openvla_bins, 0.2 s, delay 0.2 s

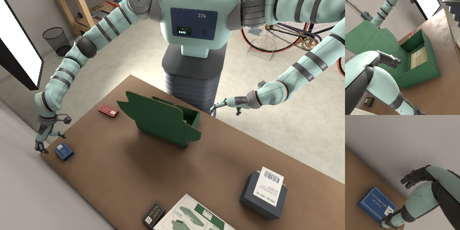R -493 121 757, 5 57 82, -63 65 -41, 72, tips 13 -3 105, 18 81 105, 3 81 105. L 212 -13 732, -20 50 84, 98 15 14, 81, tips 13 17 100, 18 -95 102, 4 -96 102. Base. Camera 761, -5 -56 -83

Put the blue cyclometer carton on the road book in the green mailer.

128 128 128 128 128 128 229 128 128 128 128 128 128 128 128 128 128 128 128 128 129 128 255 128 128 128 128 128 128 128 128 128 128 128 128
